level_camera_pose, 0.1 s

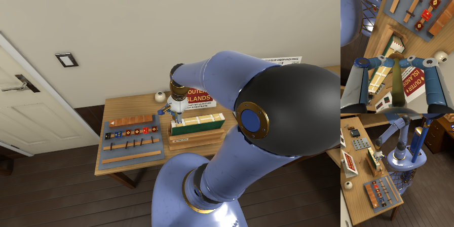R 29 530 372, -3 100 6, -17 -6 98, 10, tips 0 -15 132, 11 6 131, -11 6 132. Base. Head -10 54. Camera 1596, 0 81 59, 100 0 0
R507632343497600506483494598010t500500500i500500500m500500500 B500500500 E500500

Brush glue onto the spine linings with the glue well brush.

R507628343497600506483494598000t500515488i487490489m516489487
